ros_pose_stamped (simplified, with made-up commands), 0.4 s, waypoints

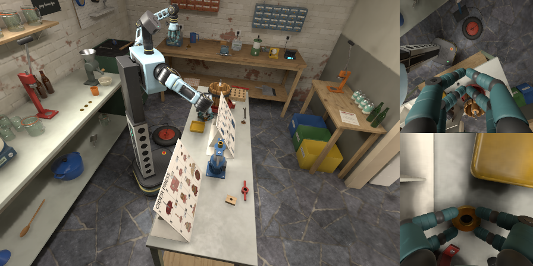R 395 -231 1, 0 0 -100, -86 50 0, 23, tips 19 -19 108, 19 20 109, -19 20 109, -19 -21 109. L 363 261 492, 0 0 -100, 94 34 0, 0, tips 19 5 130, 19 -8 131, -19 -7 130, -19 6 130. Base. Camera -385 -1316 1022, 42 62 -66, 85 -52 6
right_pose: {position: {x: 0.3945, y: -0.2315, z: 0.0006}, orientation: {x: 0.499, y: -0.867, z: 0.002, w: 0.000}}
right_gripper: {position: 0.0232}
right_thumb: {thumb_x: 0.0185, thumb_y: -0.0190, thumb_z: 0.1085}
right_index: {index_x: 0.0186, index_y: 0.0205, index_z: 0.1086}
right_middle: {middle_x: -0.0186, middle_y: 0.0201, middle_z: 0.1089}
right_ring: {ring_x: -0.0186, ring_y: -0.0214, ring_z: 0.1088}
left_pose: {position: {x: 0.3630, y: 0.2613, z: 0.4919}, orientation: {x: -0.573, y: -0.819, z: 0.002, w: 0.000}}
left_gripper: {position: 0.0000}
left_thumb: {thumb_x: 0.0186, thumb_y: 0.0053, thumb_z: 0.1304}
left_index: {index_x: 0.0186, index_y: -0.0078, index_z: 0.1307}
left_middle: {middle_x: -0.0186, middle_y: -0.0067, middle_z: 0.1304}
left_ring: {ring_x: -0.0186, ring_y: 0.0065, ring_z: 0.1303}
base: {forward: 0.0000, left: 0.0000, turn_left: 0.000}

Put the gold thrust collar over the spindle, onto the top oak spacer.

right_pose: {position: {x: 0.3932, y: -0.2253, z: 0.0978}, orientation: {x: 0.499, y: -0.867, z: 0.002, w: 0.000}}
right_gripper: {position: 0.0082}
right_thumb: {thumb_x: 0.0185, thumb_y: -0.0146, thumb_z: 0.1060}
right_index: {index_x: 0.0186, index_y: 0.0131, index_z: 0.1051}
right_middle: {middle_x: -0.0186, middle_y: 0.0121, middle_z: 0.1038}
right_ring: {ring_x: -0.0186, ring_y: -0.0140, ring_z: 0.1051}
left_pose: {position: {x: 0.3629, y: 0.2612, z: 0.4921}, orientation: {x: -0.573, y: -0.819, z: 0.002, w: 0.000}}
left_thumb: {thumb_x: 0.0186, thumb_y: 0.0034, thumb_z: 0.1296}
left_index: {index_x: 0.0186, index_y: -0.0040, index_z: 0.1286}
left_middle: {middle_x: -0.0186, middle_y: -0.0026, middle_z: 0.1289}
left_ring: {ring_x: -0.0186, ring_y: 0.0028, ring_z: 0.1295}
base: {forward: 0.0001, left: 0.0001, turn_left: 0.000}
